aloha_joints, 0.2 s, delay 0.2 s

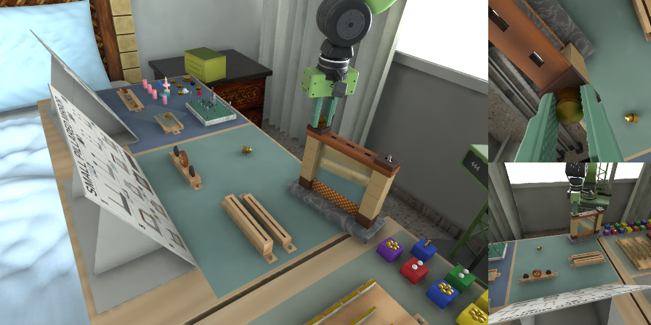R joints -2 25 115 0 39 79, 727 21 209, 0 0 -100, 98 22 1, 23. Torso joints 573. Base. Camera 957 686 585, -6 -80 -59, -100 4 4
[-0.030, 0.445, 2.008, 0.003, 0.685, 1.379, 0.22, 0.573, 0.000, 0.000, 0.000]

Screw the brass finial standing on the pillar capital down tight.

[-0.028, 0.448, 2.012, 0.012, 0.676, 1.671, 0.13, 0.573, 0.000, 0.000, 0.000]
